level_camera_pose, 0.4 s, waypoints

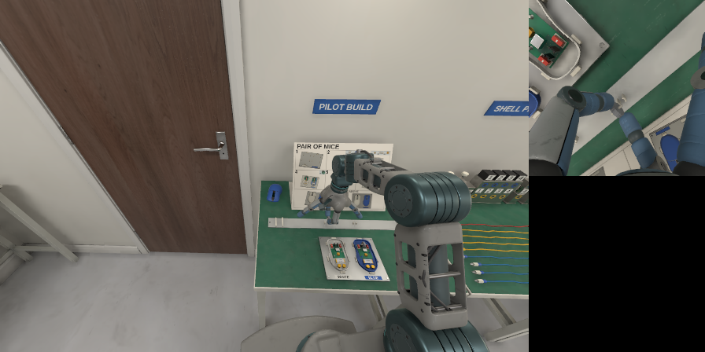R 262 650 513, 0 100 -1, 2 1 100, 17, tips 0 -18 158, 119 0 143, 0 18 158, -118 0 143. Base. Camera 709, 0 64 76, 100 0 0
R565662378500600499502501600017t500500500i500500500m500500500r500500500 B500500500

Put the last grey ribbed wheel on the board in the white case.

R567659356500599488499512599013t500501499m500498499
